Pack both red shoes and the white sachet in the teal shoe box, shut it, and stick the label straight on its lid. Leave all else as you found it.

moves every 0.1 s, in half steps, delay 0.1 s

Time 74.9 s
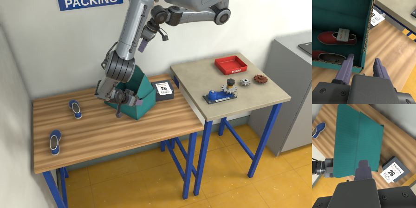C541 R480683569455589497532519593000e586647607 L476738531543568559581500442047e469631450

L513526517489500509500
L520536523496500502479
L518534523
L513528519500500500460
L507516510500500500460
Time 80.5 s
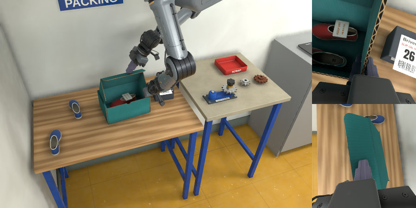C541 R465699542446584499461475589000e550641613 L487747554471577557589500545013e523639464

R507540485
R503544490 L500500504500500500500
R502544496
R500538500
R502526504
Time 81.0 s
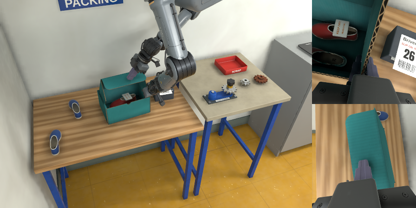C541 R466708539445584499461475588000e549642610 L488747554472577557589500545013e524639464

hold
L500500502
L500500502
R502506502
R500516506
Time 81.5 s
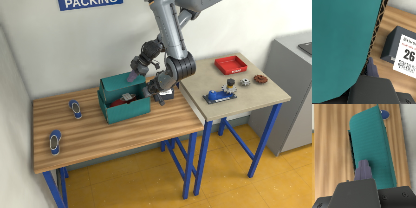C541 R466711540445584499461475588000e549642610 L487747554472577557589499545013e523639464

R499526510e498500500
R497528514
R493524521
R494522523
R492518525
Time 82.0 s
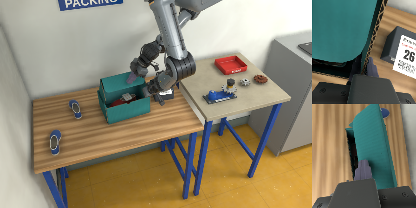C541 R464715542445584499460475588000e548642610 L487747554472577557589499545013e523639464

hold
hold
R502498500
R506490494
R505484490
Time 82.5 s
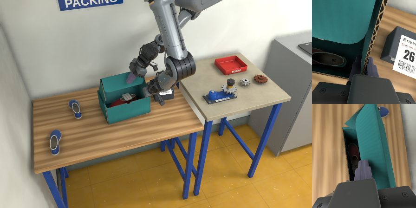C541 R463717545446584499460476588000e549642611 L487747554472577557589499545013e523639464

R503484492
R502490496
hold
hold
hold
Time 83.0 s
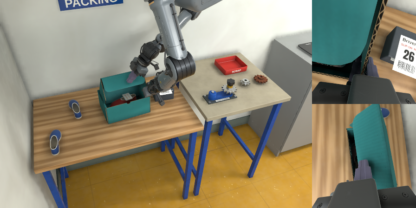C541 R465714542446584499460476588000e549642610 L487747555472577558590499544013e523639464

L500500498500498500521
hold
hold
hold
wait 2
L500498500
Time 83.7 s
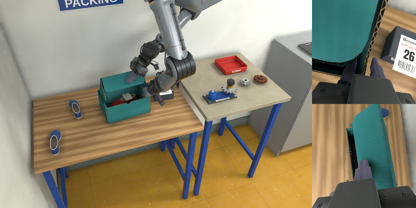C541 R465714542446584499460476588000e549642610 L487747554472577557589499545034e523639464

hold
L500496498
L502492494
L507482485
L514464473
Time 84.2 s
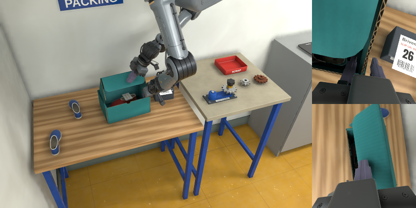C541 R465714542446584499460476589000e549642611 L488745553471577557589499545034e524638463

L519448461500500502466e526460450
L522436450500502502500e530450440
L516428441498506504500e517442427
L503424428497512512500
L480424419495518518500
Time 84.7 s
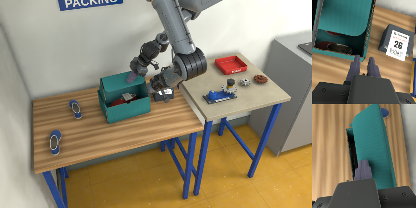C541 R465714543446584499460476589000e549642611 L493729540471577557591503542013e530627448

L456426417493524521500
L429430429490528523500
L408434447486532527500
L396440475482534527500
L390444504480536526500
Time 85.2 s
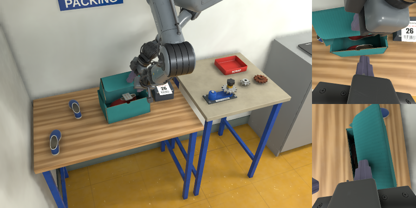C541 R465714542446584499460476589000e549642611 L476709521470577557595526516000e516609426

L392450534478536526500
L398458556476536524500
L409468575475536518500
L418476590473536514500
L431486599471534512500e426590590
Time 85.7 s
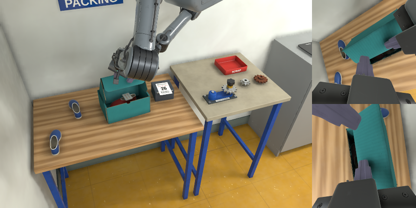C541 R465714542446584499460476589000e549642611 L448698534472583549586544475000e489613426

L439496603469534508500e473618628
L452506610468534504500e496626667
L462514615468534500500e478602690
L476528616466536496500e456568698
L484540613466536494500
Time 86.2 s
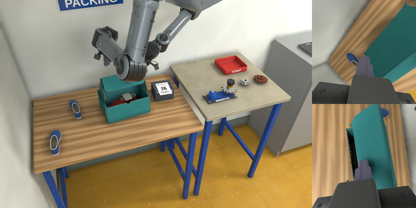C541 R465714542446584499460476589000e549642610 L434699563481594530570534438000e477641464

L498554606465534490500
L509566594465532488500
L522582577467530486500
L530596552469528484500e471466620
L538606527471522484500e492468605
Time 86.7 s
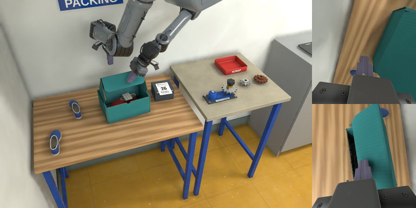C541 R465714543446584499460476589000e549642610 L435718589497600502548503412000e463642509

L546612501475512486500e506472586
L544606475481504487500e515480563
L535586455485500493500e516494531
L528564450492498497500e514506505
L523546458e511512487
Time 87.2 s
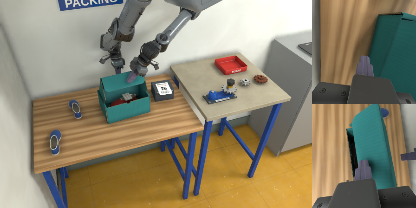C541 R465714543446584499460476589000e549642611 L446744585508598482539480410000e464635531

L512530469e507512481
L505512486500500500500e503508488
hold
hold
hold
L503502490
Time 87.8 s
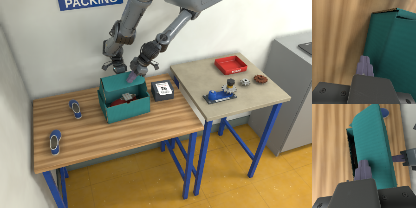C541 R465714542446584499460476589000e549642611 L449749580509598481539479410000e465637529

R500502500 L507502481
R505514490 L507500483
R511526481
R512534477 L500500500
R511536481
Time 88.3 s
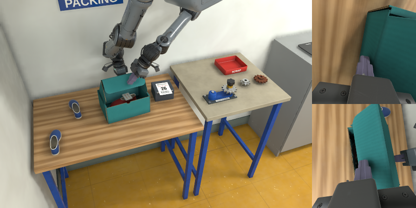C541 R466717540446584499460476589000e549643609 L450749577508598481539480410000e466639524

R509540487
R506542494
R500542504
R497540512
R495540514
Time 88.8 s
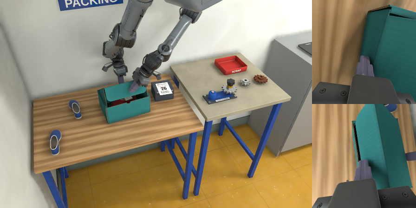C541 R467727537446584499460476589000e548644602 L450749577509598481540479410000e466639525

R499540508
R502534498
R504530494
R505526492
R505524492
